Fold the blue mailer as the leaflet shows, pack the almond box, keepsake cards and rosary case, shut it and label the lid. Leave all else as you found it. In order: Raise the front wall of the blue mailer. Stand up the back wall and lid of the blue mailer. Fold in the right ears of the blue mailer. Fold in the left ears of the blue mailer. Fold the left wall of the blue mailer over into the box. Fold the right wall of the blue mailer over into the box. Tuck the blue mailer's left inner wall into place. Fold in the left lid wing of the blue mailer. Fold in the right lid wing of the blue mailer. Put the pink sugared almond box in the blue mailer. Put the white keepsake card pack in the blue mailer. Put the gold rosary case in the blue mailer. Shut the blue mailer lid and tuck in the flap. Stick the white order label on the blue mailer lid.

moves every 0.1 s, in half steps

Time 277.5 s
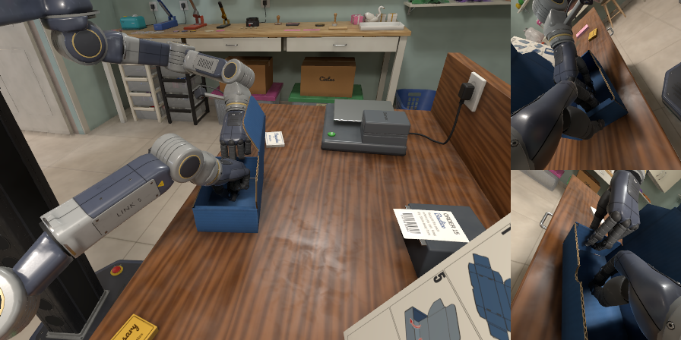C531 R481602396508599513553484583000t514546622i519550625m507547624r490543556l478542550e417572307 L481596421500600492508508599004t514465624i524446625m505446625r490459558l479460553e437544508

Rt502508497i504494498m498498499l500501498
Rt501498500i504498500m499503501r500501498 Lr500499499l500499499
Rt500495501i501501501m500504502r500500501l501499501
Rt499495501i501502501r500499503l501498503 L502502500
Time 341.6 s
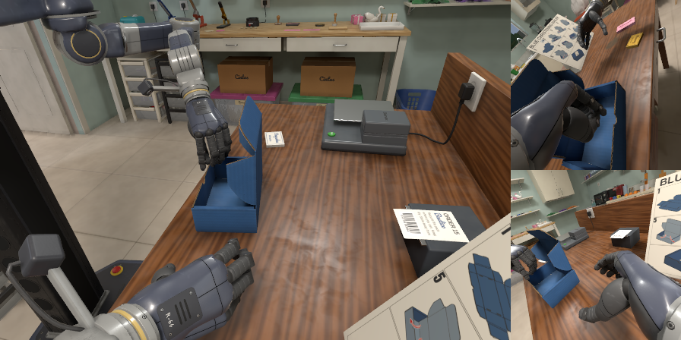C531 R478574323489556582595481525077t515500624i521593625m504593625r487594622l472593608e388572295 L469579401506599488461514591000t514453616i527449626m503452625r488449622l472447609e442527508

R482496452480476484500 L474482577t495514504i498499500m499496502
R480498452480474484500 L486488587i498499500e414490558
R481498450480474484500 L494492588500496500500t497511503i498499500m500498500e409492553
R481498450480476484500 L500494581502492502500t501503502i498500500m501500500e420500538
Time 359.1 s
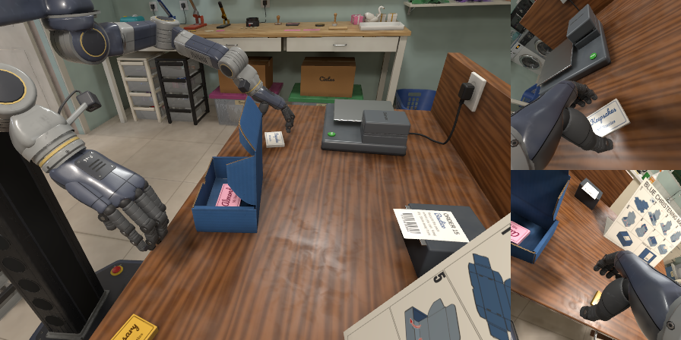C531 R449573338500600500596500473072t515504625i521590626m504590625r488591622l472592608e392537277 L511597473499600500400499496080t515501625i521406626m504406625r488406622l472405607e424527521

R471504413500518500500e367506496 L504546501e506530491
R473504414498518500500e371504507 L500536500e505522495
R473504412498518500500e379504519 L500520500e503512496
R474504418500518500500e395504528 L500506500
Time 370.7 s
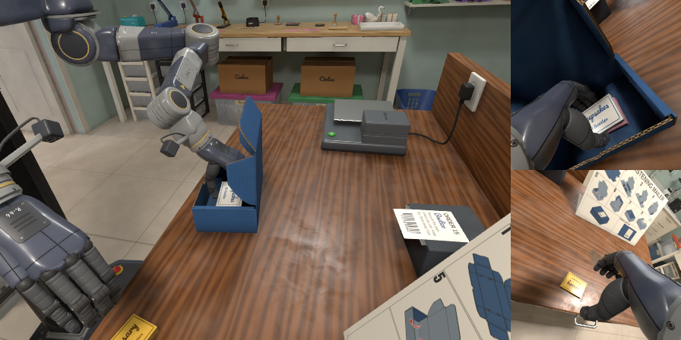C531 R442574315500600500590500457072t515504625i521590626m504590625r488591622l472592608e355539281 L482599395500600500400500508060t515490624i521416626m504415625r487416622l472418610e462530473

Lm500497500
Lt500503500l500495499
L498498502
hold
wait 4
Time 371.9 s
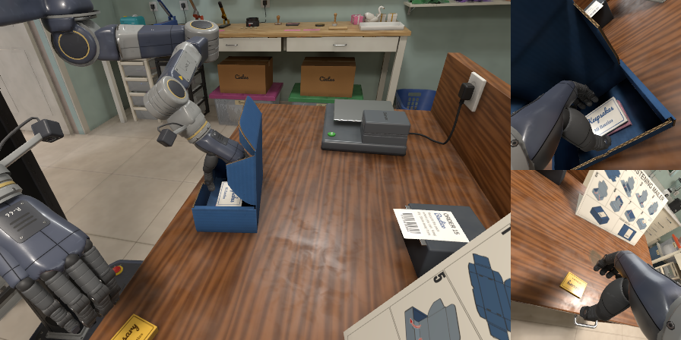C531 R442574315500600500590500457072t515504625i521590626m504590625r488591622l472592608e354539281 L481592395500600500400500508068t515495624i521412626m504412625r487411622l472411609e462527474

L474434508
L461436511
L451448522
L447460535e490476523
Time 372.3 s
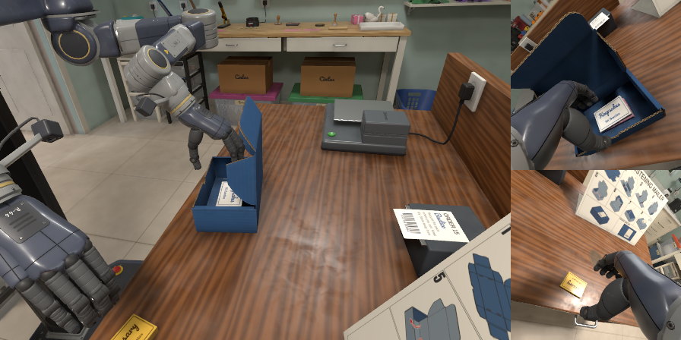C531 R442574315500600500590500457072t515504625i521590626m504590625r488591622l472592608e354539282 L474579398500600500400500508068t515495624i521412626m504412625r487411622l472411609e462520477

L452470550e483478538
L466480567e472488564
L480488580e457490582
L488492589e441492593
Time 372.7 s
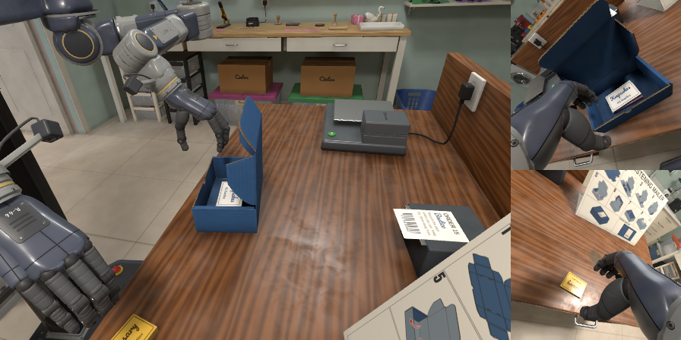C531 R442574315500600500590500457072t515504625i521590626m504590625r488591622l472592608e354539281 L466574412500600500400500508068t515495624i521412626m504412625r487411622l472411609e456516490

L494492592e425492600
L495492595e409496599
L493494572e421496577
L496496534e462500530
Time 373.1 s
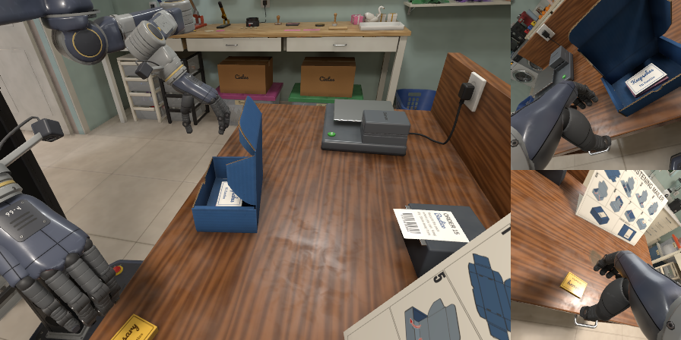C531 R442574315500600500590500457072t515504625i521590626m504590625r488591622l472592608e354539282 L465572431500600500400500508068t515495624i521412626m504412625r487411622l472411609e438515512

Le493500505
L500500498
hold
hold
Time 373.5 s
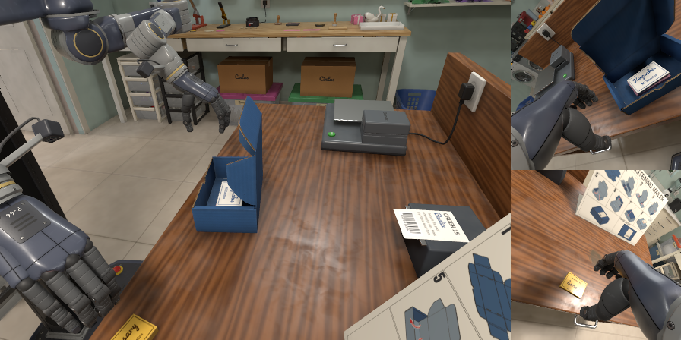C531 R442574315500600500590500457072t515504625i521590626m504590625r488591622l472592608e355539281 L466572431499600500400499508068t515495624i521412626m504412625r487411622l472411609e437515512

R508526499 L505500507497514495500t500495500i500503500m500504500r500503500l500502500
R521556498 L512500510493528493500t500494500m500505500r500504500l500503500
R525566498 L514500513491532492500i500503500m500505500r500504500l500502500
R523562498500498500500e511530506 L514500513491534492500t500495500i500504500m500505500r500504500l499499499
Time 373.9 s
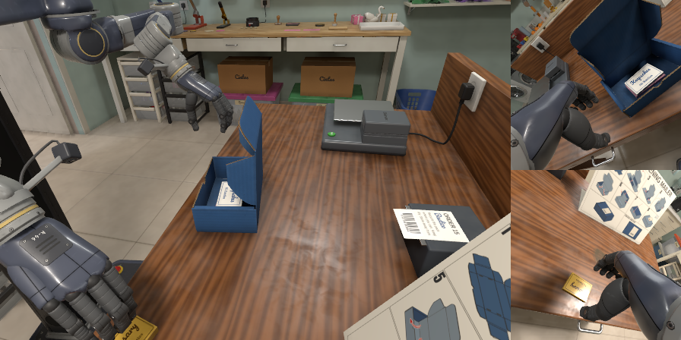C531 R446584314500600500590500457072t515503625i521590626m504590625r488591622l472592608e356545283 L468573433503600496403504525060t515490624i521415626m504417625r487415622l473417611e427518520

R518558499e509524506 L514498511491534492500t500496500m500505500r500505500l499497498
R514554499e504526509 L514498511489532492500t500496500i500504500m500505500r500505500l499496498
R508548499e500524510 L514500513489532492500t500496500i500504500m500505500r500505500l499492498
R504540501e499518508 L514500513491532492500t500496500i500505500m500505500r500505500
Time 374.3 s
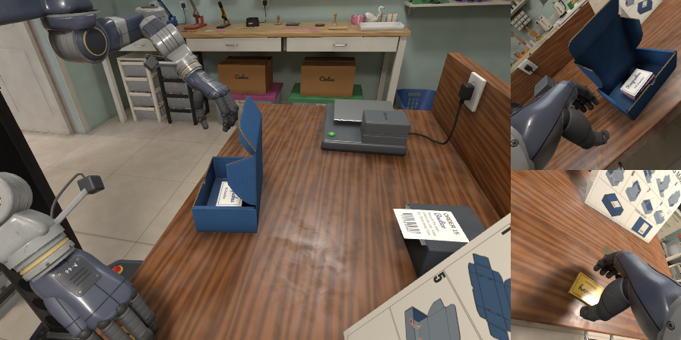C531 R449597314499600500591501458072t515503625i521590626m504590625r488591622l472592608e358550284 L472573435506599487413512548049t515485624i521420626m504423625r487421622l473416611e413519526

R502532500e502500498 L514498513491534492500t500496500i500505500m500505500r500505500
R498526498e506482491 L516500513491534492500t500496500i500506500m500505500r500506500
R498516500e503486492 L516500513492532490500t500496500i500506500m500505500r500506500
Re502496498 L516500511492532490500t500496500i500506500m500505500r500506500
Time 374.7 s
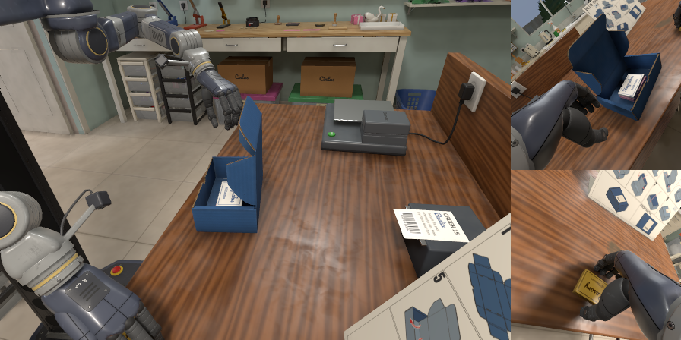C531 R450603314500600500591500458072t515503625i521590626m504590625r488591622l472592608e358549283 L476573437508597479429520567037t515480624i521427626m504430625r487428622l472410609e407520528

L516500511491534492500t500496500i500506500m500505500r500506500
L514500511491534492500t500496500i500506500m500505500r500506500
L514500511491534492500t500496500i500507500m500505500r500506500
L516500511491534492500t500496500i500507500m500505500r500506500e515558486
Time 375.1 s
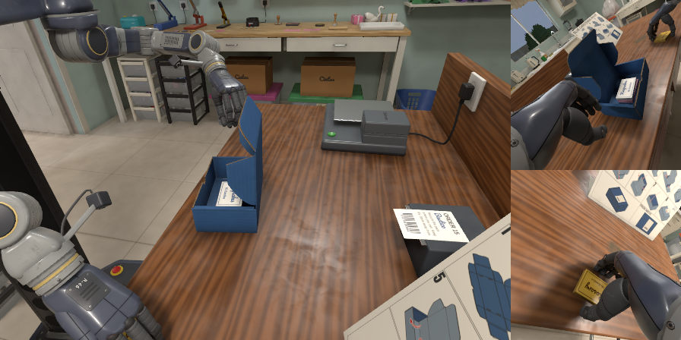C531 R450603314500600500591500458072t515503625i521590626m504590625r488591622l472592608e358548283 L479573439507595470449529581025t515476624i521435626m504436625r487435622l472410609e406535526

Rm501500501 L516500511492534490500t500496500i500507500m500505500r500506499e521544485
L514500511492532490500t500496500i500507500m500505500r500506499
L516500511491532492500t500496500i500507500m500505500r500506500
L517500509491534492500t500496500i500507499m500505500r500505500
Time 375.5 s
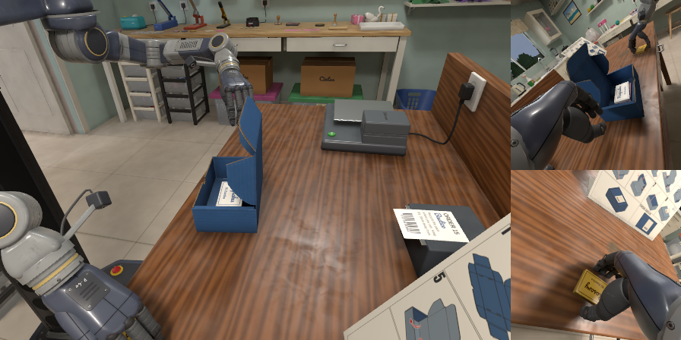C531 R450603314500600500591500458072t515503625i521590626m504590626r488591622l472592608e358549283 L483573441504592462473538589013t515471624i521444626m504442625r487443622l472410609e411545522

L517500509493534493500t500496500i500506499m500505500r500505500
L516500511493532493500t500496500m500506500r500505500
Rm501501500 L516500511491532492500t500495500r500503500e546500480
L515500509491530492500t500495500
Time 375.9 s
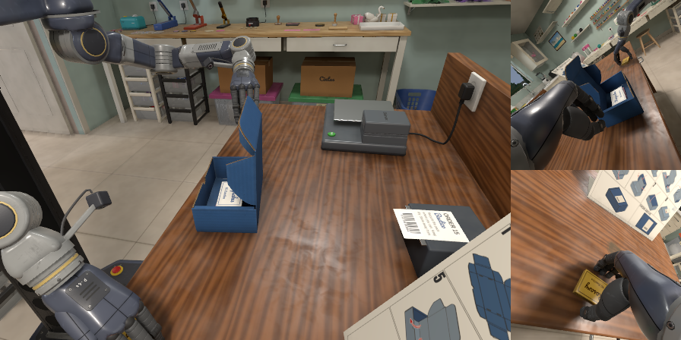C531 R450603314500600500591500458072t515503625i521590626m504590626r488591622l472592608e358549283 L487573443499589455499545589002t515466625i521450625m504449626r487449622l472410609e421547518

L509500506497518495500t500495500
L502500500500506500500t500495500
Rm500501500 Lt500495500
L498498500500500500500t500498500
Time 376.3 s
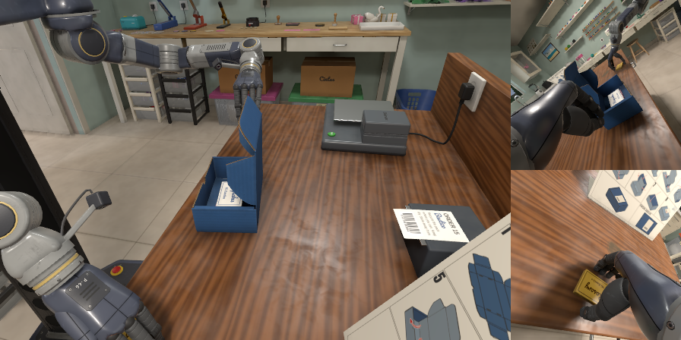C531 R450603314500600500591500458072t515503625i521590626m504590625r488591622l472592608e358549284 L488573444496588453507547588000t515461625i521449625m504450626r487449622l472410609e425547516

Rt500504500i500497500m500496500r500497500l501494501 Lt500493497i500504499m500502499
Ri500496500m500495500r500496499l501493501 Lt501486494i500508497m501503498l501500500
Rt500504500i500496500l500494500 L498500500t501486494i499509496m501503498
Rt500504500i500496500m500495500r500495500l500496500 Lt501496499i499504499m500500499
